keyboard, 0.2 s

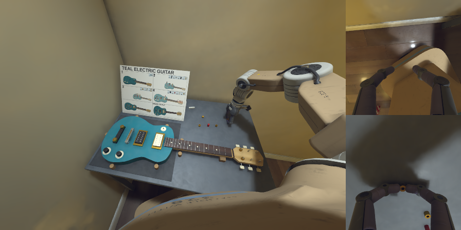R 353 589 468, 0 100 0, -18 0 -98, 8, tips 0 -14 129, 0 11 130. L -321 916 -165, 0 100 0, 22 0 98, 40, tips 0 28 146, 0 -28 147. Base. Head -20 49. Camera 1347, 0 75 66, 100 0 0

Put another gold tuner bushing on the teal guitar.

R> r1 x8 index 0 -1 0
